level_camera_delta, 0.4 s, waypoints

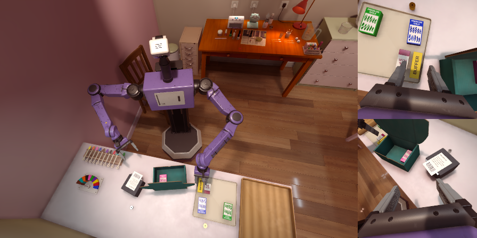R -448 1058 378, 44 74 -50, -75 0 -66, 94. L 36 1153 200, -8 89 -45, -98 0 17, 55. Base. Camera 2028, -8 85 52, 100 10 0

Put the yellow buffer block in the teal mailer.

R500500500 L498526494500500500486 B500500500
